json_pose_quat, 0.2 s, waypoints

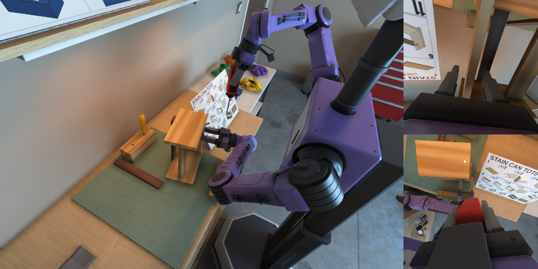R 415 -105 458, 23 12 -97, 47 -88 0, 46. L 484 -46 170, 97 24 1, -24 97 0, 50. Base. Camera 218 633 874, 27 -66 -70, -89 -45 9
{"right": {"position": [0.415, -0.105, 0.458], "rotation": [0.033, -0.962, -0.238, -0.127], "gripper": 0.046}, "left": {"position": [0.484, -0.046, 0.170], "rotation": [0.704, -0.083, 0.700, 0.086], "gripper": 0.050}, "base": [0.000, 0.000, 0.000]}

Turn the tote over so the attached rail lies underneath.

{"right": {"position": [0.415, -0.105, 0.459], "gripper": 0.036}, "left": {"position": [0.523, -0.037, 0.171], "rotation": [0.703, -0.082, 0.701, 0.085]}}
